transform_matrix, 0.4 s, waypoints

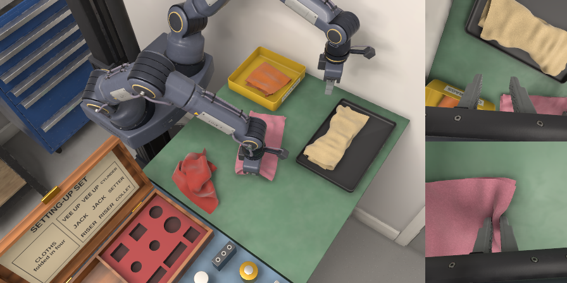R 532 -63 14, -2 6 -100, 42 -90 -6, 10. L 598 248 162, 0 0 -100, 39 -92 0, 40. Camera 889 -548 1091, -41 38 -83, 78 62 -10
right matrix: 0.907 0.421 -0.024 0.532 0.422 -0.905 0.056 -0.063 0.002 -0.060 -0.998 0.014; gripper: 0.010
left matrix: 0.920 0.392 0.000 0.598 0.392 -0.920 -0.001 0.248 0.000 0.001 -1.000 0.162; gripper: 0.040

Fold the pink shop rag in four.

right matrix: 0.907 0.420 -0.023 0.531 0.421 -0.905 0.056 -0.061 0.002 -0.060 -0.998 0.017; gripper: 0.005
